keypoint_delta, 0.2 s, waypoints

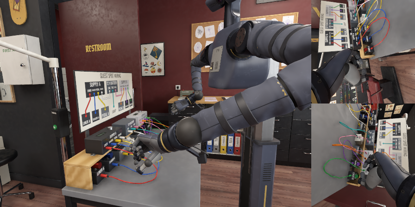R 121 272 1186, -55 68 48, -71 -7 -71, 6, tips 17 32 106, 18 63 108, 6 43 74, -10 40 66, -22 39 60. L -75 273 477, -72 68 -14, 25 7 -97, 7, tips 18 -31 106, 18 -63 108, 6 -43 74, -10 -40 66, -22 -39 59. Base. Camera 435, 0 16 99, 100 3 0

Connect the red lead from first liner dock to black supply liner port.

R501501501499499501499499501t500500500i500500500m500500500l500500500 L500500500498500504500501495t500500500i500500500m500500500r500500500l500500500 B500500500
